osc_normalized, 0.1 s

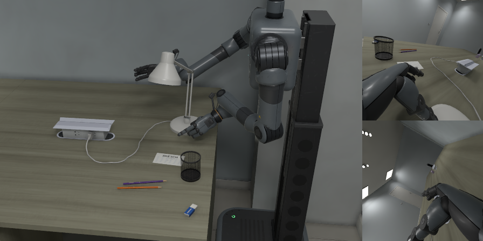R 592 -238 259, 15 97 17, 98 -13 -13, 96, tips 17 -13 122, 29 106 124, 6 107 125, -18 107 121. L 385 -68 51, 74 -28 -61, -33 -94 3, 70, tips 17 13 122, 29 -104 124, 6 -44 75, -13 -40 67. Camera 199 1567 1039, 11 -86 -49, -99 -12 -1

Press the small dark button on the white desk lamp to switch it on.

[0.000, 0.000, 0.000, 0.000, 0.000, 0.000, -1.00, 0.000, 0.000, 0.000, 0.000, 0.000, 0.000, 0.000, 0.000, 0.000, 0.000, 0.000, 0.000, -0.014, -0.025, -0.030, 0.000, 0.000, 0.000, -0.46, 0.000, 0.000, 0.000, 0.000, 0.000, 0.000, 0.000, 0.000, 0.000, 0.000, 0.000, 0.000]
